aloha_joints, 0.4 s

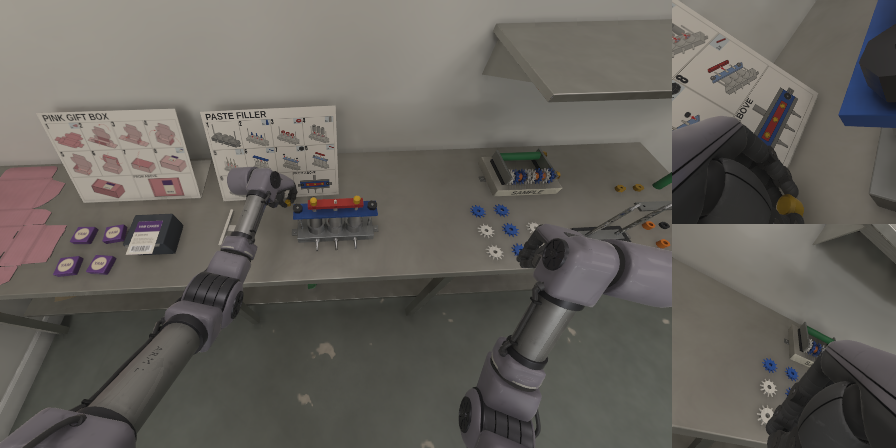R joints 32 4 112 5 -107 2, 562 -291 262, 0 0 -100, 100 0 0, 0, tips 14 39 124, 21 49 125, 5 49 124, -11 41 60, -27 38 55. L joints 41 11 53 26 -62 -30, 682 342 47, 0 0 -100, -94 33 0, 12, tips 15 -33 124, 22 -60 125, 5 -60 125, -11 -40 59, -27 -38 54. Torso joints 527. Base. Head 18 59. Camera 225 21 775, 50 16 -85, 31 -95 0
[0.721, 0.194, 0.923, 0.447, -1.076, -0.517, 0.12, 0.015, -0.033, 0.124, 0.022, -0.060, 0.125, 0.005, -0.060, 0.125, -0.011, -0.040, 0.059, -0.027, -0.038, 0.054, 0.563, 0.078, 1.947, 0.080, -1.863, 0.028, 0.00, 0.014, 0.039, 0.124, 0.021, 0.049, 0.125, 0.005, 0.049, 0.124, -0.011, 0.041, 0.060, -0.027, 0.038, 0.055, 0.527, 0.000, 0.000, 0.000, 0.311, 1.023]

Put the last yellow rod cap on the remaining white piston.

[0.720, 0.195, 0.931, 0.447, -1.084, -0.513, 0.00, 0.017, -0.051, 0.118, 0.021, -0.051, 0.122, 0.005, -0.051, 0.121, -0.012, -0.042, 0.056, -0.027, -0.039, 0.051, 0.563, 0.078, 1.947, 0.080, -1.862, 0.028, 0.00, 0.014, 0.042, 0.122, 0.021, 0.052, 0.125, 0.005, 0.049, 0.124, -0.011, 0.041, 0.061, -0.027, 0.038, 0.055, 0.526, 0.000, 0.000, 0.000, 0.309, 1.022]
